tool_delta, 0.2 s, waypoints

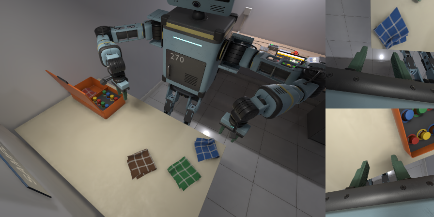R -208 624 655, -1 100 2, -70 -2 71, 50. L 349 610 386, 6 100 5, -73 1 68, 54. Base. Camera 831, 4 74 67, 100 -6 0

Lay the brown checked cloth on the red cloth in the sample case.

R499490503501500495500 L500500500 B500500500
